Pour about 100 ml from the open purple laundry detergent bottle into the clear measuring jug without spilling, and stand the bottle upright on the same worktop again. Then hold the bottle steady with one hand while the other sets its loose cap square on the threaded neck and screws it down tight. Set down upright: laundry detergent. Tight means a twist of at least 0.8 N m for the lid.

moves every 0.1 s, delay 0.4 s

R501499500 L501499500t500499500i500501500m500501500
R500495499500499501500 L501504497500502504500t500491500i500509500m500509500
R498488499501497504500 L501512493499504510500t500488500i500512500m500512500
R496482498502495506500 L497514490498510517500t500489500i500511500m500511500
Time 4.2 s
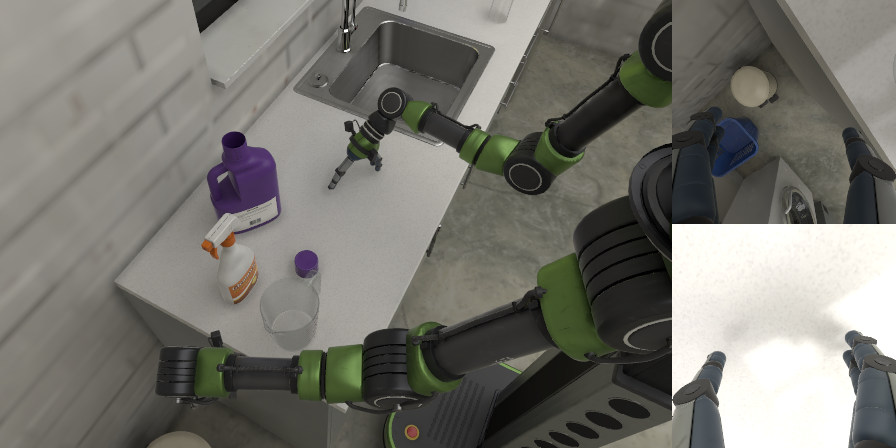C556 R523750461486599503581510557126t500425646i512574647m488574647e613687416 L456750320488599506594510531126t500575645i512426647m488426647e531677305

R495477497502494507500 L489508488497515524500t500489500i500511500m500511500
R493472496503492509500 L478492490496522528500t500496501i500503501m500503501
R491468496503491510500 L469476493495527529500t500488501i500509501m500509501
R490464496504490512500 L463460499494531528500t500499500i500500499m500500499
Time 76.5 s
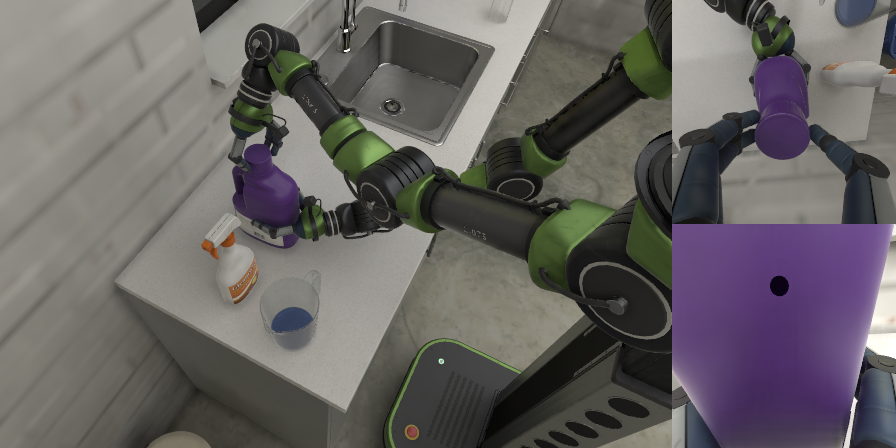C556 R470734421409504542542500591088t500447644i512552646m488552646e597680404 L469689421500600501435501424052t500535645i512466647m488465646e533645366

R509499496t500485501i500513501 L501463499i500485500m500486500
R516496493i500508500 L501454499
R527492488i500503500 L502454499
R536487485 L502460498
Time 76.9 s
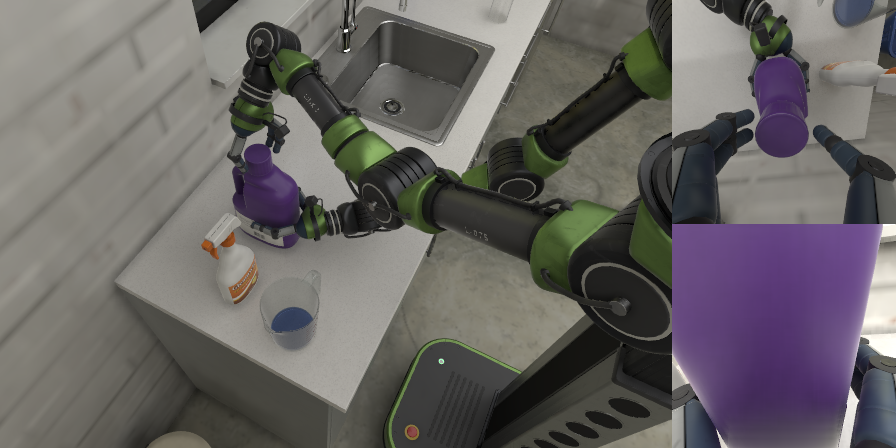C556 R470734421409504541541500591108t500437645i512562647m488562647e598680405 L469687421499600501434500425071t500545645i512457647m488455647e533645365

R543481481 L502473498t500501500
R547475480 L502485498500499500500
R545471481 L501494499
R540471483
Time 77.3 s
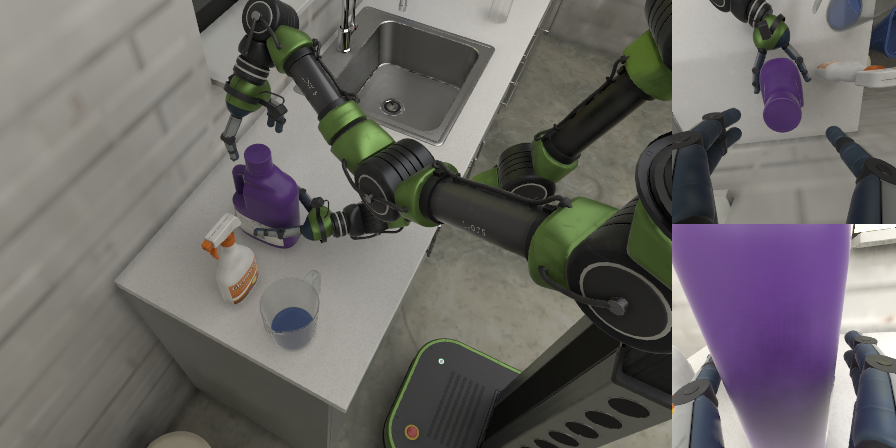C556 R477732418409505541541500591126t500425645i512574646m488574646e609684403 L469672421499600501434500425094t500556645i512445647m488445647e532641367

R532474487
R524478489
R515485493
hold
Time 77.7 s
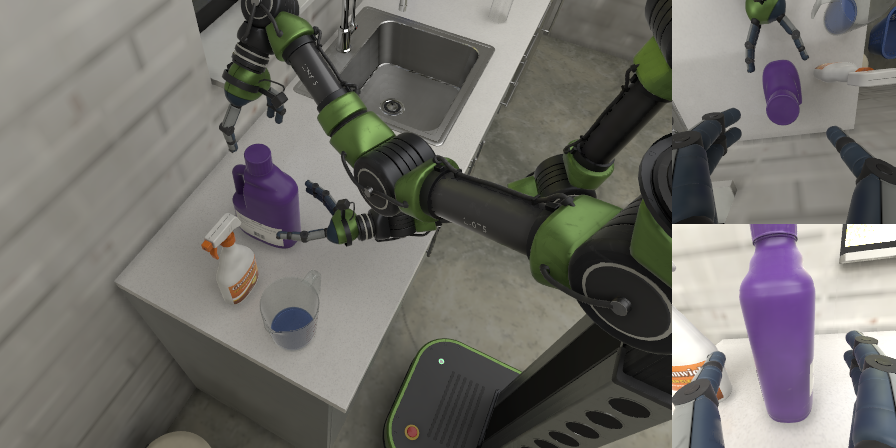C556 R489726413409505540541500591126t500425645i512574646m488574646e624687400 L469669421499600501435500424094t500556645i512445647m488445647e531640368

hold
hold
hold
hold
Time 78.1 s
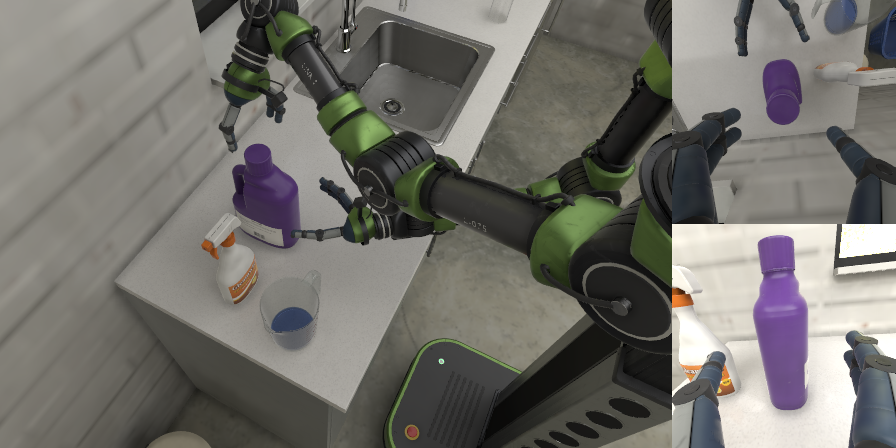C556 R497719409409505541541500591126t500425645i512574646m488574646e636688400 L469669421499600501435500424094t500556645i512445647m488445647e531639368

hold
hold
R500500498 L501500498
hold
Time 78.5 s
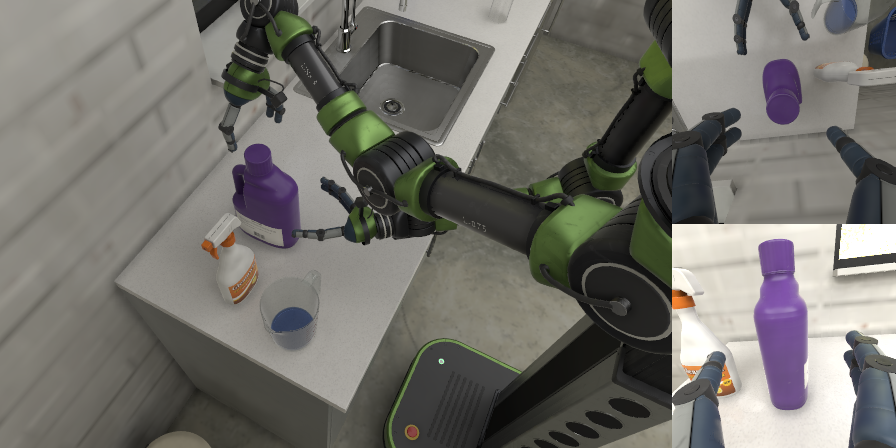C556 R497719409409505541541500591126t500425645i512574646m488574646e637688400 L469669421499600501435500424094t500556645i512445647m488445647e531639368

hold
hold
R501499499
hold
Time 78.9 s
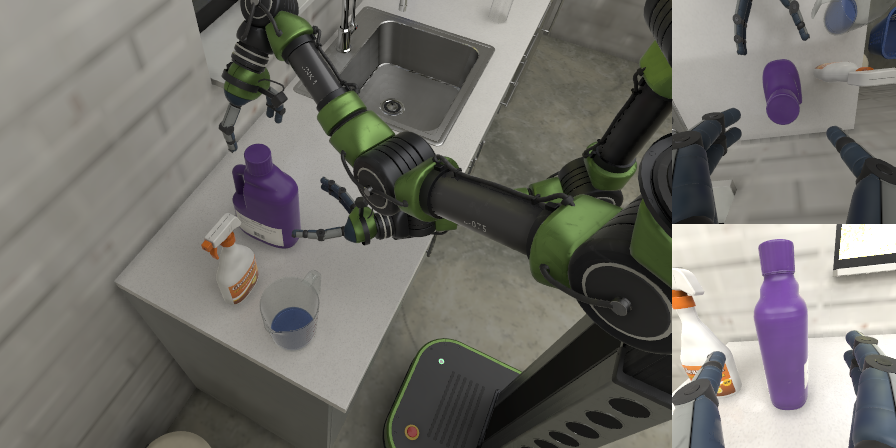C556 R497719409409505541541500591126t500425645i512574646m488574646e637688400 L469669421499600501435500424094t500556645i512445647m488445647e531639368

hold
hold
hold
hold
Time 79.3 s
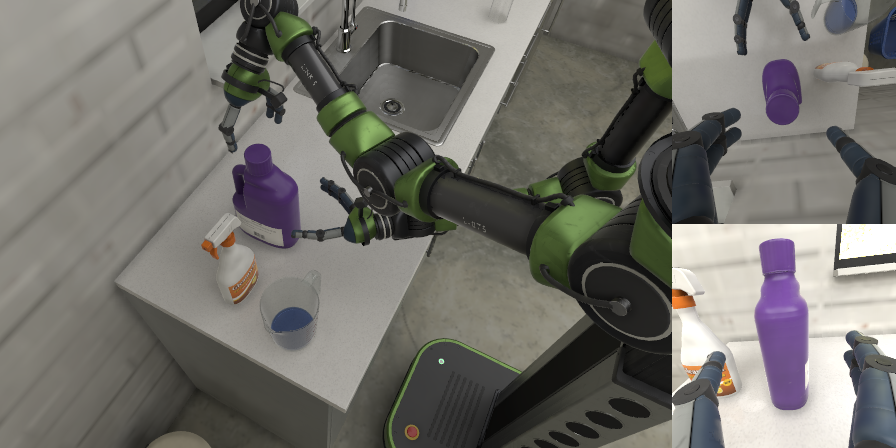C556 R497719409409505541541500591126t500425645i512574646m488574646e637688400 L469669421499600501435500424094t500556645i512445647m488445647e531639368

hold
hold
hold
hold
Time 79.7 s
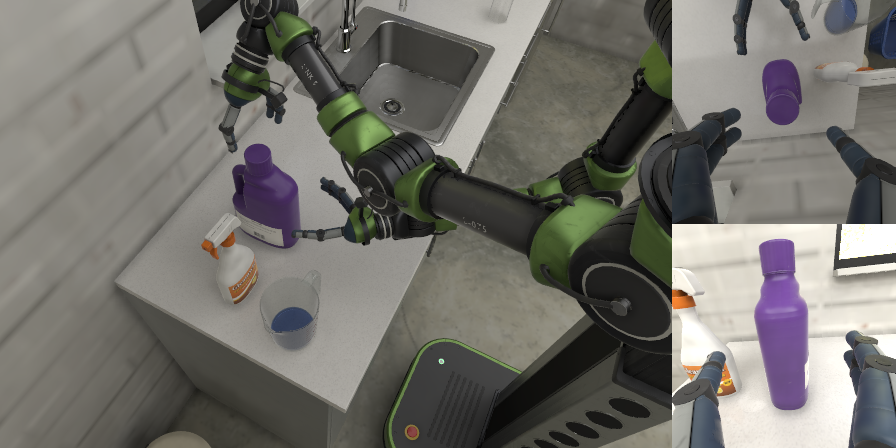C556 R497719409409505541541500591126t500425645i512574646m488574646e637688400 L469669421499600501435500424094t500556645i512445647m488445647e531639368

hold
hold
hold
hold
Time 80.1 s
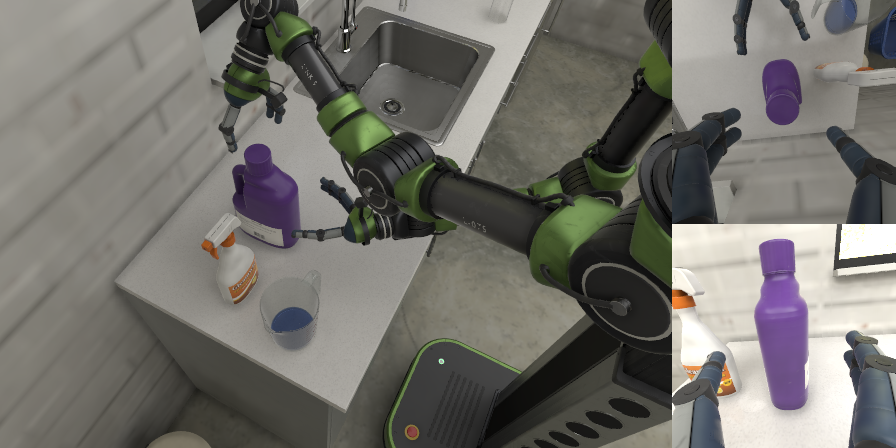C556 R497719409409505541541500591126t500425645i512574646m488574646e637688400 L469669421499600501435500424094t500556645i512445647m488445647e531639368

hold
hold
hold
hold
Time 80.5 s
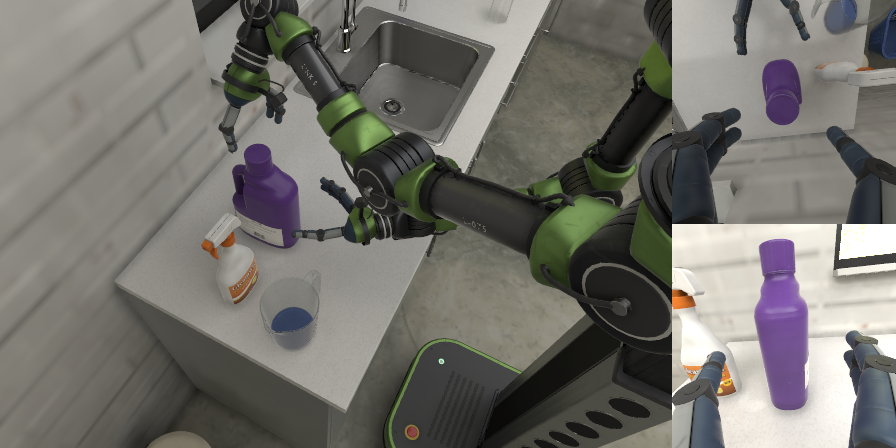C556 R497719409409505541541500591126t500425645i512574646m488574646e637688400 L469669421499600501435500424094t500556645i512445647m488445647e531639368

done
